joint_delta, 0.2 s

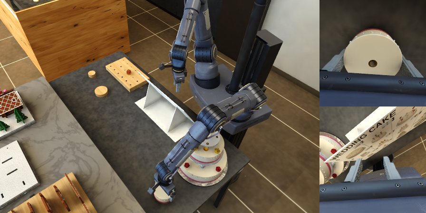R joints -38 14 -6 123 -19 56 61, 312 -89 314, 0 0 -100, -29 -96 0, 46. L joints 8 69 -13 66 -11 42 8, 583 300 31, 0 0 -100, 22 -97 0, 105. Torso joints 587. Base. Camera 830 731 1235, -30 -59 -75, -90 44 0

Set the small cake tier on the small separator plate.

L498492500502500507500495 B500500500
